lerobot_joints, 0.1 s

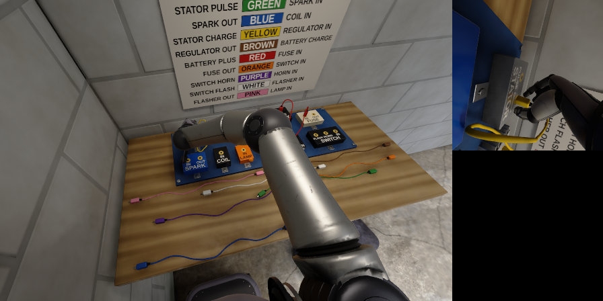R joints 101 4 42 69 45 52 -124, 675 -44 64, 39 -62 -68, 87 49 5, 14, tips 12 21 104, 13 59 105, 6 36 59, -9 34 53. Torso joints 796. Base. Head -14 52. Camera 125 -19 613, 60 -15 -78, -25 -97 0
{"j1.pos": 101.1, "j2.pos": 3.8, "j3.pos": 42.5, "j4.pos": 69.5, "j5.pos": 45.4, "j6.pos": 51.8, "j7.pos": -123.7, "grip.pos": 18, "thumb_x.pos": 12.4, "thumb_y.pos": 20.5, "thumb_z.pos": 104.0, "index_x.pos": 12.9, "index_y.pos": 58.5, "index_z.pos": 105.2, "middle_x.pos": 5.8, "middle_y.pos": 36.1, "middle_z.pos": 59.3, "ring_x.pos": -8.5, "ring_y.pos": 33.6, "ring_z.pos": 53.3, "t1.pos": 796.3, "forward.pos": 0.0, "left.pos": 0.0, "turn_left.pos": 0.0, "pan.pos": -14.2, "tilt.pos": 51.5}

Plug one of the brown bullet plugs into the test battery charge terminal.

{"j1.pos": 101.3, "j2.pos": 3.6, "j3.pos": 42.6, "j4.pos": 69.0, "j5.pos": 46.8, "j6.pos": 51.7, "j7.pos": -125.2, "grip.pos": 18, "thumb_x.pos": 12.4, "thumb_y.pos": 20.1, "thumb_z.pos": 104.0, "index_x.pos": 13.0, "index_y.pos": 58.4, "index_z.pos": 105.3, "middle_x.pos": 4.8, "middle_y.pos": 36.3, "middle_z.pos": 61.8, "ring_x.pos": -8.6, "ring_y.pos": 33.9, "ring_z.pos": 54.9, "t1.pos": 796.4, "forward.pos": -0.2, "left.pos": 0.0, "turn_left.pos": 0.0, "pan.pos": -14.2, "tilt.pos": 51.5}
